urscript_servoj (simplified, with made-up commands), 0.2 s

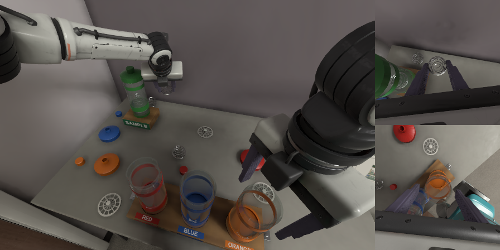R joints 108 42 -86 138 111 -91 161, 267 -133 198, 0 0 -100, -90 -43 0, 96. L joints 107 12 -123 65 84 -53 67, 716 122 153, 58 7 -81, 13 -99 0, 47. Torso joints 392. Base. Head 3 45. Camera 151 4 513, 70 4 -71, 5 -100 0
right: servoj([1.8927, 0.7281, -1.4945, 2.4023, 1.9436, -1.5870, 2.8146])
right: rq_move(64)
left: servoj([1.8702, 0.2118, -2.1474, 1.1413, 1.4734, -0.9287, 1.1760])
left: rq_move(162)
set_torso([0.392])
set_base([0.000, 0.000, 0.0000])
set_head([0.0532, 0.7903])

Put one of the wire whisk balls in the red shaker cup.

right: servoj([1.9177, 0.7077, -1.4496, 2.2836, 1.9962, -1.6528, 2.6596])
left: servoj([2.0179, 0.3085, -2.1726, 1.4564, 1.4370, -0.9812, 1.3547])
left: rq_move(183)
set_base([0.000, 0.000, 0.0001])
